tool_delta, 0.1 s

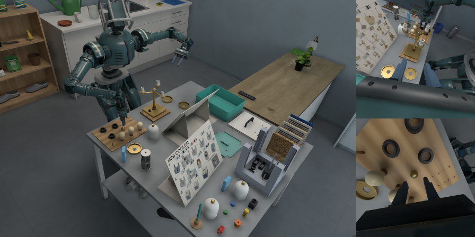R -291 1113 1290, 1 100 3, -39 -2 92, 40. L 49 884 1743, -45 57 -69, -84 -1 54, 45. Base. Camera 1193, 5 63 77, 100 -8 0

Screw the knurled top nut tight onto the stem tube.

R504497508500503491500 L500500501500500500500 B500500500
